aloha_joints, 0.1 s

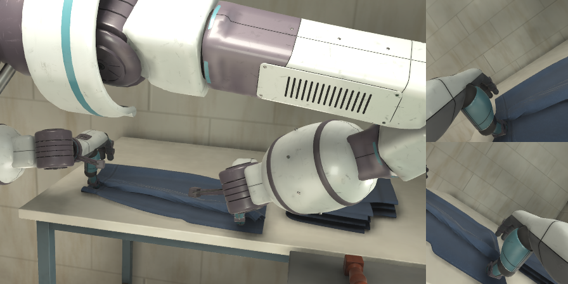R joints 65 87 -90 140 -43 -54 112, 507 -308 54, 57 7 -82, 81 10 57, 75, tips 21 10 153, 30 106 155, 6 105 154. L joints 49 43 -67 135 -34 -89 79, 570 103 49, 57 9 -82, -81 -11 -58, 75, tips 22 -11 153, 30 -106 155, 6 -105 155. Torso joints 448. Base. Camera -570 -551 500, 92 28 -27, 31 -95 6
[0.862, 0.755, -1.174, 2.365, -0.589, -1.550, 1.371, 0.63, 0.022, -0.011, 0.153, 0.030, -0.106, 0.155, 0.006, -0.105, 0.155, 1.128, 1.516, -1.572, 2.442, -0.746, -0.938, 1.956, 0.63, 0.021, 0.010, 0.153, 0.030, 0.106, 0.155, 0.006, 0.105, 0.154, 0.448, 0.000, 0.000, 0.000]

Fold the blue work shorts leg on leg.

[0.857, 0.759, -1.175, 2.374, -0.593, -1.554, 1.369, 0.66, 0.021, -0.006, 0.153, 0.030, -0.106, 0.155, 0.006, -0.106, 0.155, 1.126, 1.525, -1.572, 2.448, -0.750, -0.938, 1.959, 0.63, 0.022, 0.011, 0.154, 0.030, 0.106, 0.155, 0.006, 0.106, 0.154, 0.448, 0.000, 0.000, 0.000]
